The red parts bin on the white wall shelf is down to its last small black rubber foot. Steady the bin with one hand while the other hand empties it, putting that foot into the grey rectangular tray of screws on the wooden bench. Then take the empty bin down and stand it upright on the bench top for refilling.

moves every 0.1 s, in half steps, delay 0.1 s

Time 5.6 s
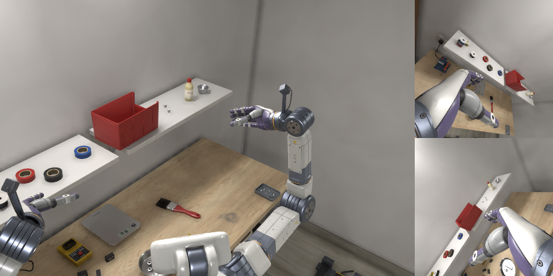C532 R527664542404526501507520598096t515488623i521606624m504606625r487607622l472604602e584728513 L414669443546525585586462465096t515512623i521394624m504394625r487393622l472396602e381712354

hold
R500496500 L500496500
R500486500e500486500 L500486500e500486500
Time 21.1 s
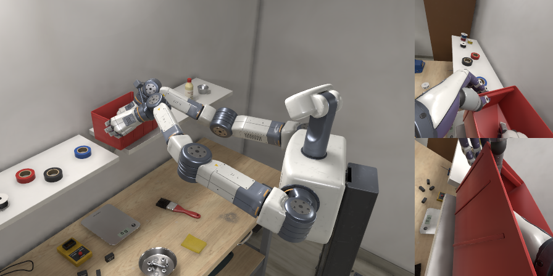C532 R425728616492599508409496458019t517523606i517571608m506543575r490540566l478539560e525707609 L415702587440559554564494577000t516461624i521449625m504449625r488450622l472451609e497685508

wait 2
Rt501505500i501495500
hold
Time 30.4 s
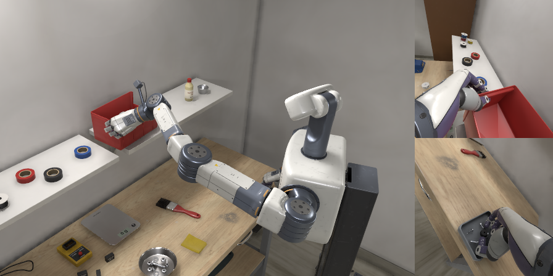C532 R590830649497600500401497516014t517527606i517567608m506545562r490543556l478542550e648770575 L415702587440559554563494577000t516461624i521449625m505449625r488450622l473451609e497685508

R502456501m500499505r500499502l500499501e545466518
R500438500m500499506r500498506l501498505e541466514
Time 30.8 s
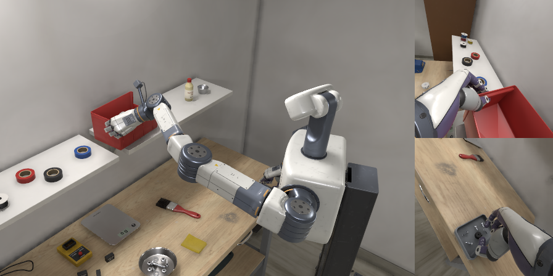C532 R590821649497600500401497516014t517527606i517567608m506544566r490542558l478541552e655764578 L415702587440559554564494577000t516461624i521449625m505449625r488450622l473451609e497685508

R500440500m500500505r500498504
R502458501m500499504l501500504
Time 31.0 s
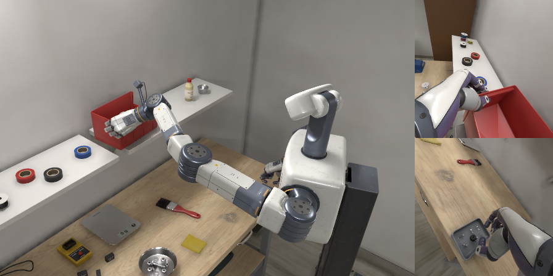C532 R590813649497600501401497516014t517527606i517567608m506544570r490541561l478540555e657762579 L415702587440559554564494577000t516461624i521449625m505449625r488450621l473451609e497685508

R502476501l500500502
Rr500500502
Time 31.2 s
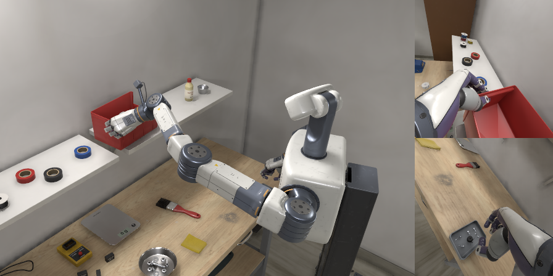C532 R590808649497600500401497516014t517527606i517567608m506544573r490539564l479539558e659761579 L415702587440559554564494577000t516461624i521449625m505449625r488450622l473451609e497685508

Rm500500501r500501501
Rr500501501
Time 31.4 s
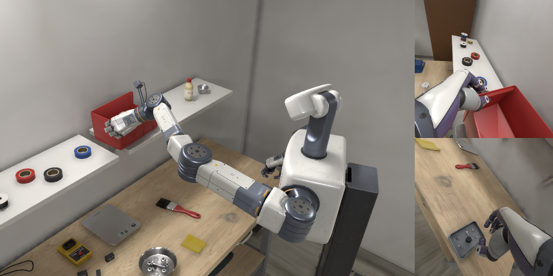C532 R590807649497600500401497516013t517527606i517567608m506543574r490539564l479539559e659761580 L415702587440559554563494577000t516461624i521449625m505449625r488450622l473451609e497685508

Rt500498501i500502500r500501501
R496496502502502507500t498488503i498513503 L504486498
R491488508504504514500 L510468495501502498500
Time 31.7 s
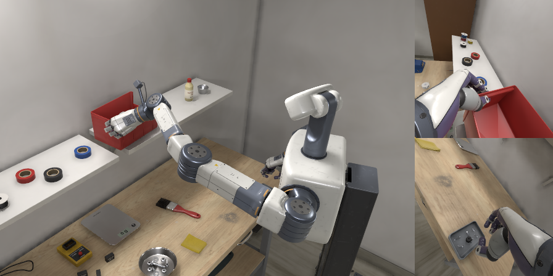C532 R590807649497600500401497516014t517526606i517568608m506543574r490540566l478539559e659761580 L415702587440559554563494577000t516461624i521449625m505449625r488450622l473451609e497685508

R481476515509506524500t498490502i498509501 L525444490503508497500
R472466523514508533500 L544426486505516497500
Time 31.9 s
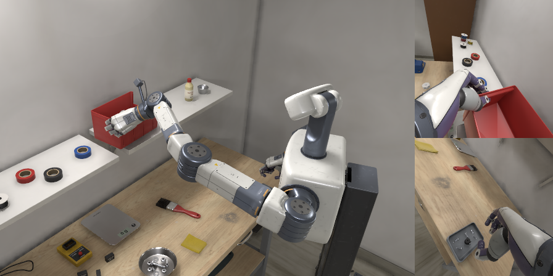C532 R589806650492600501402492518028t516517609i516577611m506543574r490540566l478539559e658761578 L416700587440559554564494577000t516461624i521449625m505449625r488450622l473451609e496684507

R465460525516510543500t500498500 L564416481507524495500e475458422
R462456528516510546500 L578416481509532492500e476458415
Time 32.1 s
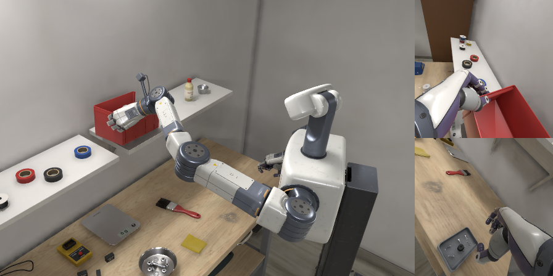C532 R585802653481598507404480520033t515514609i515580610m506543574r490540566l478539559e656764576 L420692586444559558568493573000t515462624i521450625m505449625r488449622l473451609e494680501

R461458530517510547500 L585424481512536492500e479468415
R458460530517510547500 L591430484512540492500e482478420
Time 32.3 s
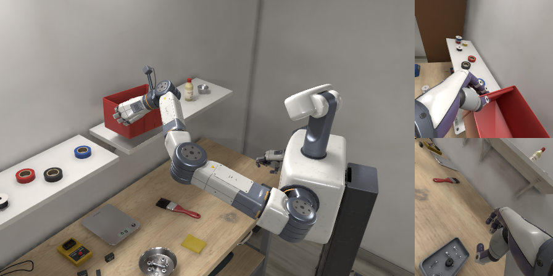C532 R581797656465593513410463522033t515513609i515580610m506543574r490540566l478539559e652767573 L428683584452559565575490565000t515462624i521450625m505449625r488449622l473451609e492675492

R461462530517512544500 L591438487511540491500e488484426
R464464527515510540500 L584446486511538491500
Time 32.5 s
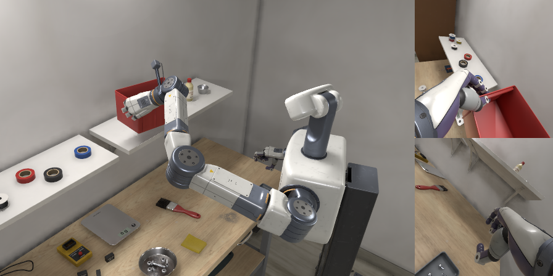C532 R576793660450584521419446522033t515513609i515580610m506543574r490540566l478539559e646772571 L438676582463557573583486553000t515462624i521450625m505449625r488449622l473451609e490673484

R472472520512508535500 L569458488509532492500
R480480514509506524500 L549470492508524494500
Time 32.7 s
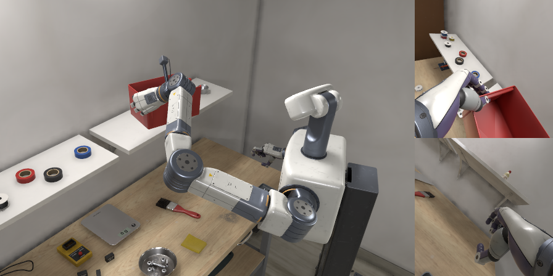C532 R572789662441577526426436522033t515513609i515580610m506543574r490540566l478539559e639775570 L446672581472556578588483544000t515462624i521450625m505449625r488449622l473451609e489672477

R488490508505504512500 L528484498504514495500
hold
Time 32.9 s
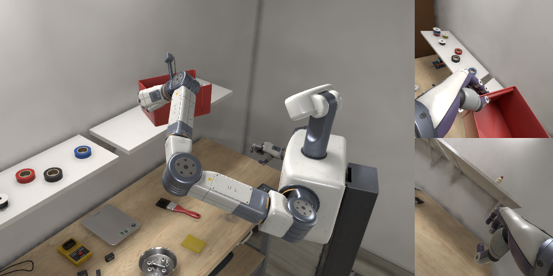C532 R569786665433567531436426520033t515513609i515580610m506543574r490540566l478539559e635777569 L454667580483554582592480532000t515462624i521450625m505449625r488449622l473451609e488672474

hold
L500498500504500498500t508459476i498521488r501507496l501502499
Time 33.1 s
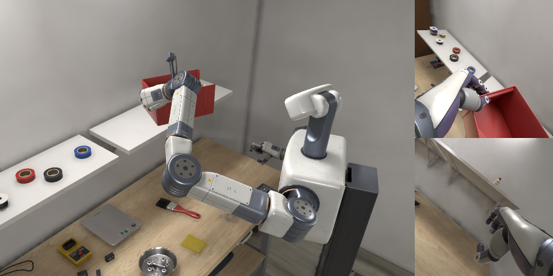C532 R568785665432565532437425520033t515513609i515580610m506543574r490540566l478539559e634778569 L455666580485555583593480530000t515462624i521450625m505449625r488449622l473451609e488672474

hold
L500498497503500497500
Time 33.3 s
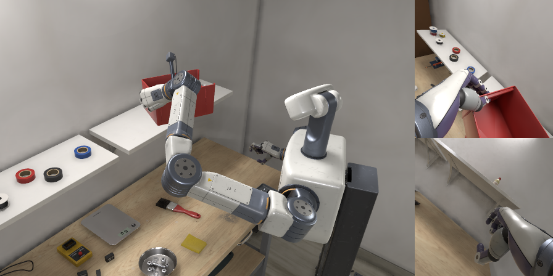C532 R568785665432565532437425520033t515513609i515580610m506543574r490540566l478539559e634778569 L455666580485554583593480530000t515462624i521450625m505449625r488449622l473451609e488672473

hold
B499499497
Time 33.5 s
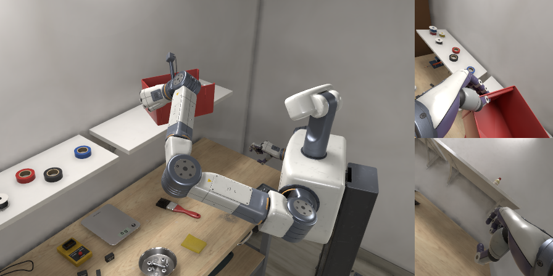C532 R568785665432565532437425520033t515513609i515580610m506543574r490540566l478539559e634778569 L455666580485554583593479530000t516462624i521450625m505449625r488449621l473451608e488672473

L503498500503500497500 B497494486
B495486470
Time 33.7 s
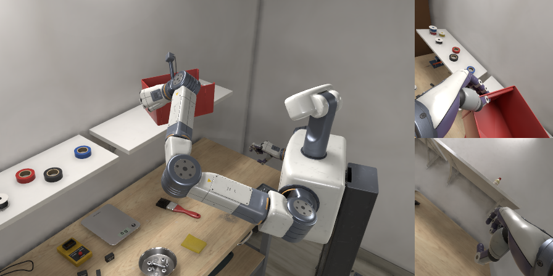C532 R568785665432565532437425520033t515513609i515580610m506543574r490540566l478539559e634778569 L455666580485554583593479530000t516462624i521450625m505449625r488449621l473451608e488672474

B494481458
Lr501506497l501501500 B494482459
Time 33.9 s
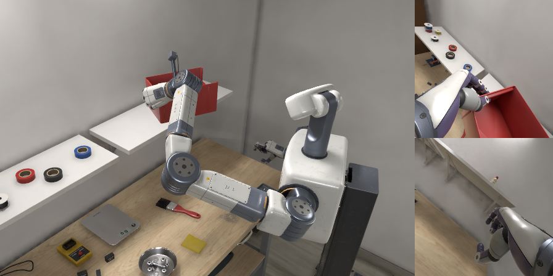C532 R573785666433565534438425522033t515513609i515580610m506543574r490540566l478539559e638778570 L458666584488553584594478527000t516462624i521450625m505449625r488449621l473451608e488672480

B496487471
L497498492
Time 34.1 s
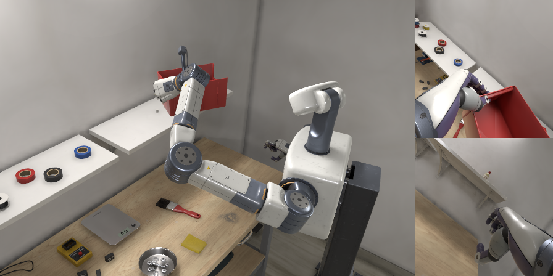C532 R589786674436566539440425527033t515513609i515580610m506543574r490540566l478539559e644778571 L468667602495554584596478519000t516462624i521450625m505449625r488449621l473451609e489672492

hold
hold
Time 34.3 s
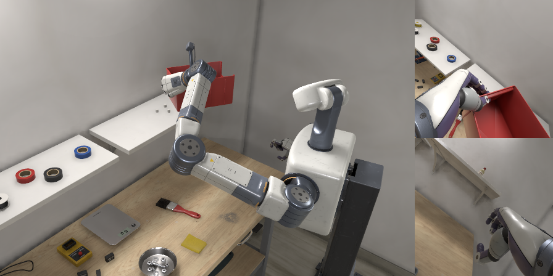C532 R595786677436565541441425529033t515513609i515580610m506543574r490540566l478539559e646778571 L473666608497554584596479518000t516462624i521450625m505449625r488449621l473451609e490672496

hold
hold
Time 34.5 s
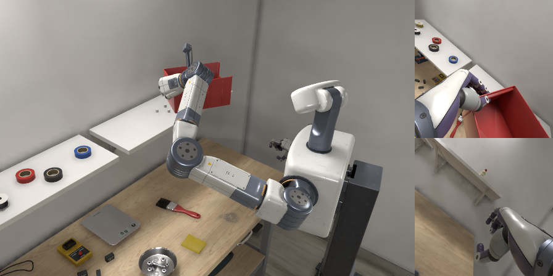C532 R593785674436565541440425528033t515513609i515580610m506543574r490540566l478539559e646778571 L469666604496553584596478518000t516462624i521450625m505449625r488449621l473451609e489672495

hold
hold
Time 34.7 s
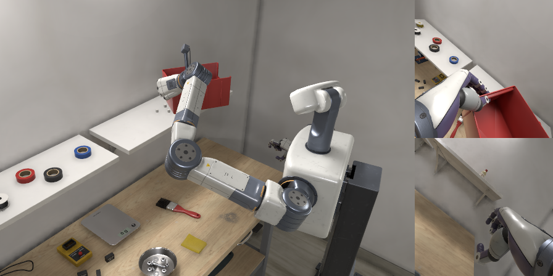C532 R592785674436566541440425528033t515513609i515580610m506543574r490540566l478539559e646778571 L469667604496553584596478518000t516462624i521450625m505449625r488449621l473451609e489672495

hold
R498496496
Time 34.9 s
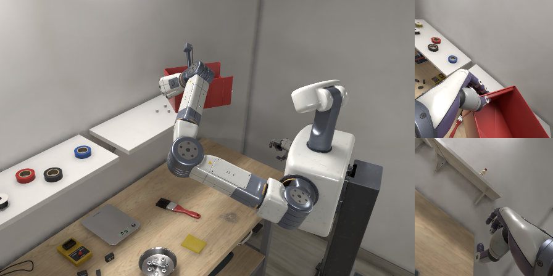C532 R593786675436565541441425528033t515513609i515580610m506543574r490540566l478539559e646778571 L471666606496554584596479518000t516462624i521450625m505449625r488449621l473451609e489672495

hold
hold
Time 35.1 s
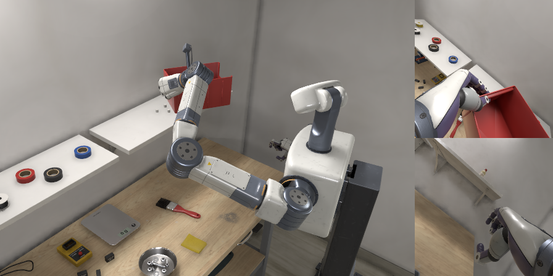C532 R593785675436565541440425528033t515513609i515580610m506543574r490540566l478539559e646778571 L470667605496553584596478518000t516462624i521450625m505449625r488449621l473451609e489672495

R502502501 L512512505501502498500
L519530503501504498500
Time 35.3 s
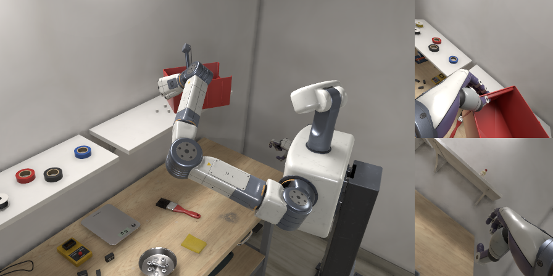C532 R593785675436565541440425528033t515513609i515580610m506543574r490540566l478539559e646778571 L470667605496553584596478518000t516462624i521450625m505449625r488449621l473451609e489672495

L527554502501506498500
L536576505501510498500
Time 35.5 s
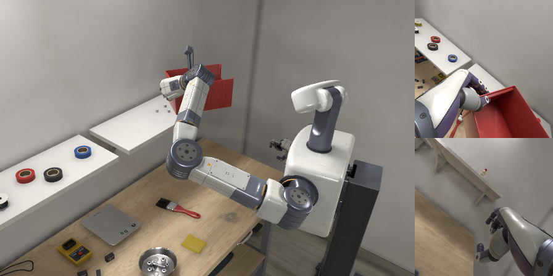C532 R593786675436565541440425528033t515513609i515580610m506543574r490540566l478539559e646778571 L472670606497554584596479517000t516462624i521450625m505449625r488449621l473451609e489674495

L545590510501512498500i498521489r500505498l500502499e487544491
L548598512500512497500
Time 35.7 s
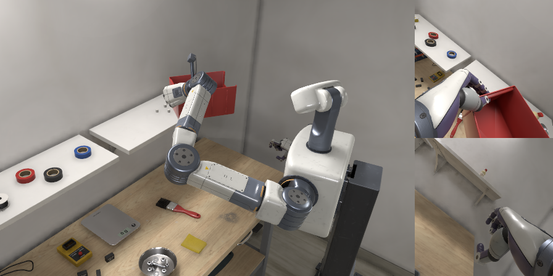C532 R593785675436565541440425528033t515513609i515580610m506543574r490540566l478539559e646778571 L476678606500554584597479513000t516462624i521450625m505449625r488449621l473451609e487679494

L550604512500512497500
L548606512503512497500
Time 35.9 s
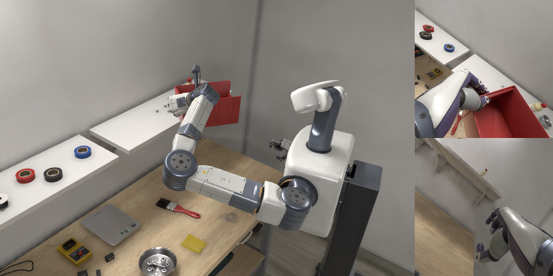C532 R593785675436565541440425528033t515513609i515580610m506543574r490540566l478539559e646778571 L480685607503554584597479510000t516462624i521450625m505449625r487449621l473451609e486683493

L545604513503512497500e494556500
L543606514500512497500e498554506
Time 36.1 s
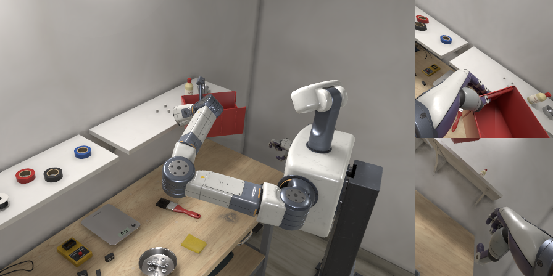C532 R593785675436565541440425528033t515513609i515580610m506543574r490540566l478539559e646778571 L486700609507554584598479505000t516462624i521450625m505449625r487449621l473451609e485691493

L541606517500512497500e501560508
L540608519500512497500e504566511
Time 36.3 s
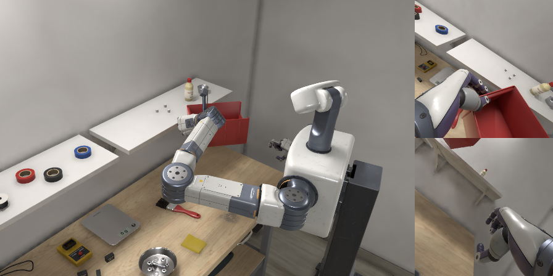C532 R593785675436566541440425528033t515513609i515580610m506543574r490540566l478539559e646777571 L491711611511554584598479501000t516462624i521450625m505449625r487449621l473451609e485696494

L537608519500512497500e507562514
L533606520503510497500e509562514
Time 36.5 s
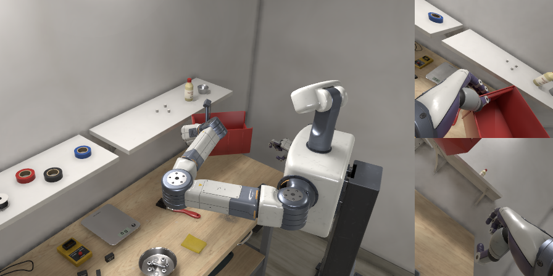C532 R593786675436565541440425528033t515513609i515580610m506543574r490540566l478539559e646778571 L495723613515554583598479496000t516462624i521450625m505449625r487449621l473451609e485703495

L528608522503508497500e514566517
L526610525501508498500e518570519
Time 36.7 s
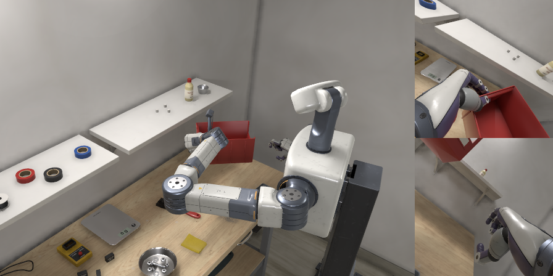C532 R593786675436566541440425528033t515513609i515580610m506543574r490540566l478539559e646778571 L499735615518554582597479493000t516462624i521450625m505449625r487449621l473451609e486709497

L518608529500508497500e521564521
L515612532500508497500e527574521
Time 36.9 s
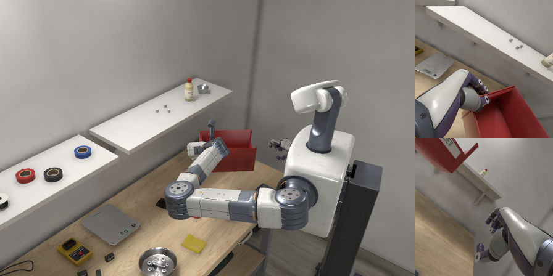C532 R593785675436566541440425528033t515513609i515580610m506543574r490540566l478539559e646778571 L501744617520554582597479490000t515462624i521450625m505449625r487449621l473451609e488717499

L504608535501506498500e535584520
L497608540503504497500
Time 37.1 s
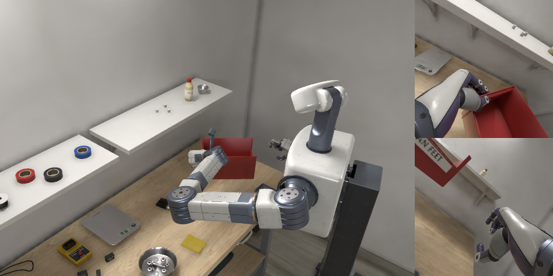C532 R593785675436565541440425528033t515513609i515580610m506543574r490540566l478539559e646778571 L504759621523554581597479487000t516462624i521450625m505449625r487449621l473451609e490724501

L486596541
L480590541500500497500e535538536
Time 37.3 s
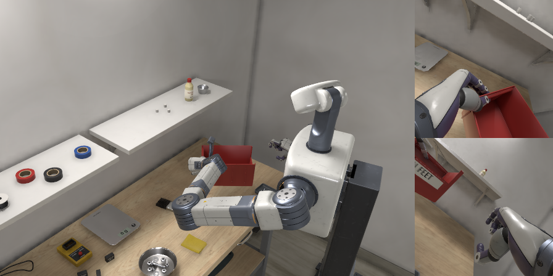C532 R593785675436566541440425528033t515513609i515580610m506543574r490540566l478539559e646778571 L504768625524554581597479485000t515462624i521450625m505449625r487449621l473451609e495733504

L480564533
L483540522
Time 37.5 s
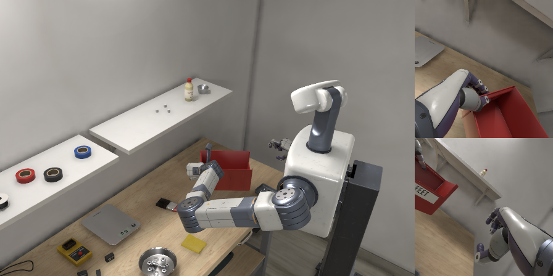C532 R593785675436566541440425528033t515513609i515580610m506543574r490540566l478539559e646778571 L501781630525554581596479484000t516462624i521450625m505449625r487449621l473451609e499738508

L488518511
L495504503
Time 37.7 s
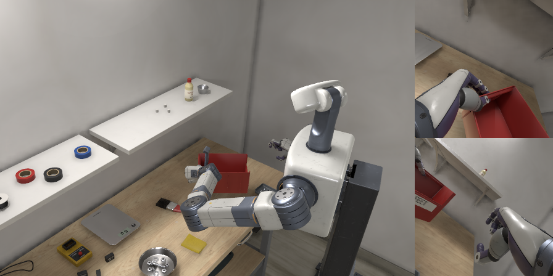C532 R593786675436566541440425528033t515513609i515580610m506543574r490540566l478539559e646778571 L500786633525554581596479484000t516462624i521450625m505449625r487449621l473451609e501739510

hold
hold
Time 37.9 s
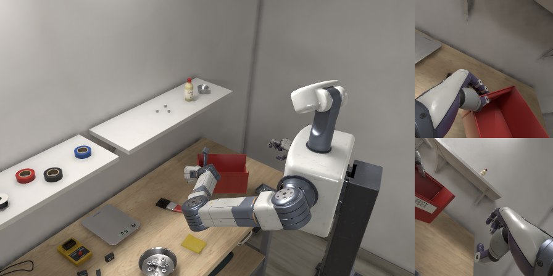C532 R593785675436565541440425528033t515513609i515580610m506543574r490540566l478539559e646778571 L499786634525554581597479485000t516462624i521450625m505449625r487449621l473451609e502740511

L500514500501498498500
L500534500500496500500
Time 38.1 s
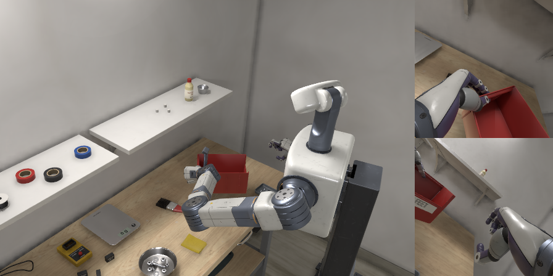C532 R593785675436565541440425528033t515513609i515580610m506543574r490540566l478539559e646778571 L499786634525554581597479485000t516462624i521450625m505449625r487449621l473451609e502740511

L501552498499496502500e531542504
L501560498500494503500e540550503
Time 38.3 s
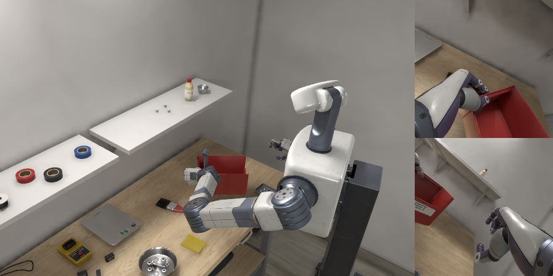C532 R593785675436565541440425528033t515513609i515580610m506543574r490540566l478539559e646778571 L499790634523554581597480486000t515462624i521450625m505449625r487449621l473451609e504742511

L501558498e541548501
L500546497500496500500e537542500
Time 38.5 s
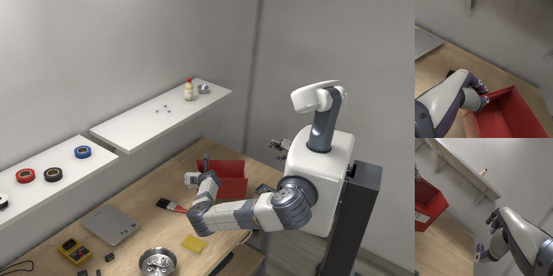C532 R593785675436565541440425528033t515513609i515580610m506543574r490540566l478539559e646778571 L499797634521555581597481488000t515462624i521450625m505449625r487449621l473451609e508748512

L500532497
L501522498
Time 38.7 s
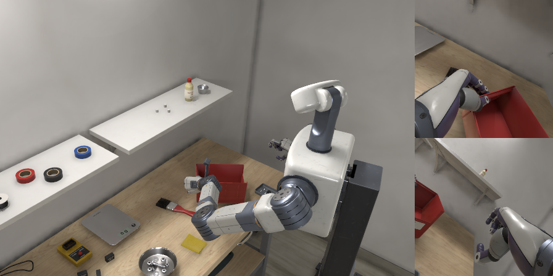C532 R593785675436565541440425528033t515513609i515580610m506543574r490540566l478539559e646778571 L499802634519555581598482489000t516462624i521450625m505449625r487449621l473451609e512752512

L500510500
hold
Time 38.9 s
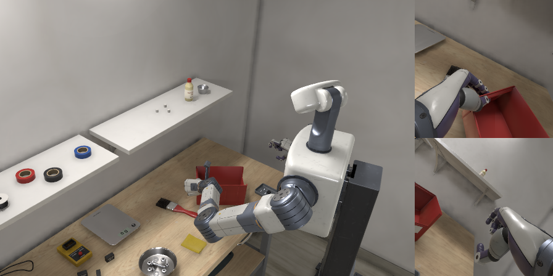C532 R593785675436565541440425528033t515513609i515580610m506543574r490540566l478539559e646778571 L499805633519555581598483489000t516462624i521450625m505449625r487449621l473451609e514754512

hold
L500504500500500500500t506468484i498516492m500508496r501504498
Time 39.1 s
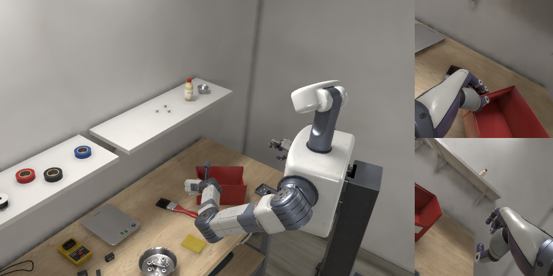C532 R593785675436565541440425528033t515513609i515580610m506543574r490540566l478539559e646778571 L499805634519555581598483489000t516462624i521450625m505449625r487449621l473451609e514754512

L500502500t502488496i499505498m500503499r500501499l500501500
L500500500t500501500i500499500m500499500r500499500l500499500
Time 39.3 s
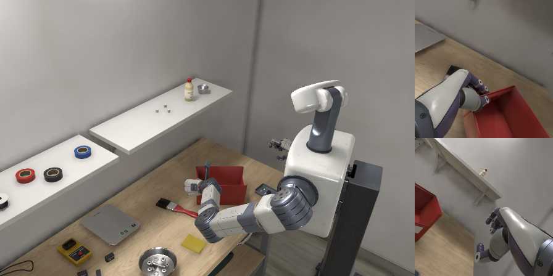C532 R593785675436565541440425528033t515513609i515580610m506543574r490540566l478539559e646778571 L499805634518555581598483489000t516462624i521450625m505449625r487449621l473451609e514754512

L498498499t500503500i500497500m500497500r500496500l499496501
L500496497t500504500i500495500m500495500r500495500l499496500
